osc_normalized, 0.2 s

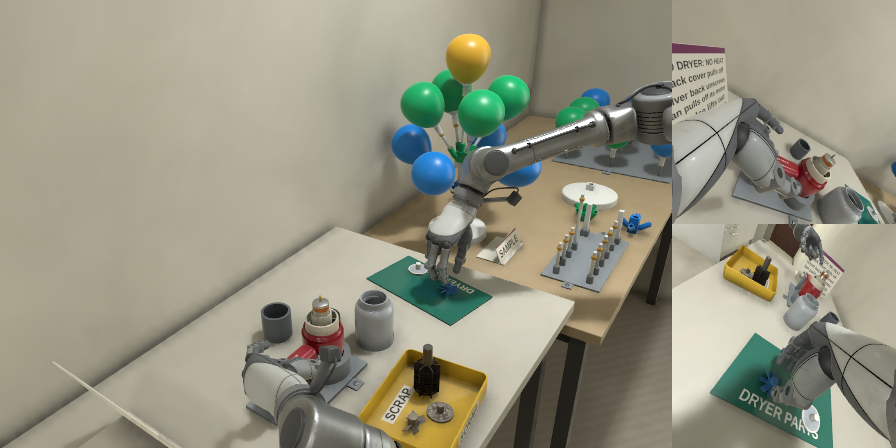R 617 -281 54, 0 0 -100, 23 97 0, 33, tips 15 26 134, 26 75 135, 6 76 135, -11 43 71. L 646 186 152, 32 -88 -34, -94 -34 0, 55, tips 11 -2 134, 16 -100 135, 6 -47 80, -11 -44 71. Base. Camera 158 702 735, 54 -70 -46, -80 -59 -4

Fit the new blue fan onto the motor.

[0.006, -0.001, -0.081, -0.001, 0.001, 0.015, 0.51, 0.008, 0.027, 0.001, 0.000, -0.031, 0.000, 0.000, -0.032, 0.000, 0.000, 0.000, 0.000, 0.000, 0.000, 0.000, 0.000, 0.000, 0.000, -0.06, 0.000, 0.000, 0.000, 0.000, 0.000, 0.000, 0.000, 0.000, 0.000, 0.000, 0.000, 0.000, 0.000, 0.000, 0.000]
